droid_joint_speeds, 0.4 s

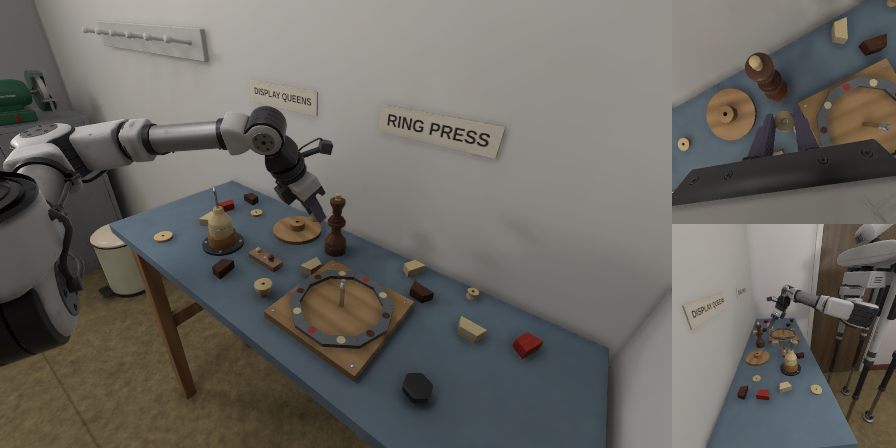R joints -60 93 79 123 100 75 -40, 732 -57 145, 43 -21 -88, -43 -90 0, 26. Torso joints 646. Base. Camera 189 -365 498, 77 36 -52, 45 -89 5

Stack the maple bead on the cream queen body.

[-0.53, -0.04, -0.17, -0.04, -0.29, 0.04, 0.60, 1.00, 0.000, 0.000, 0.000, 0.000]
